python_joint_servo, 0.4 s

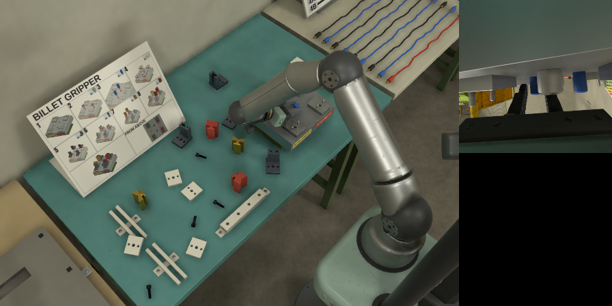R joints 13 47 22 102 -72 90 -27, 513 -167 110, -23 -88 -42, 97 -26 1, 28. Torso joints 538. Base. Camera -17 663 1251, 40 -40 -82, -71 -71 0
arm.servo_j([0.230, 0.818, 0.379, 1.772, -1.250, 1.575, -0.476])
arm.gripper.move(0.028)
torso.move(0.538)
base.move(0.000, 0.000, 0.000)

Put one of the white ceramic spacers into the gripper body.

arm.servo_j([0.177, 0.776, 0.438, 1.737, -1.175, 1.653, -0.475])
arm.gripper.move(0.066)
torso.move(0.539)
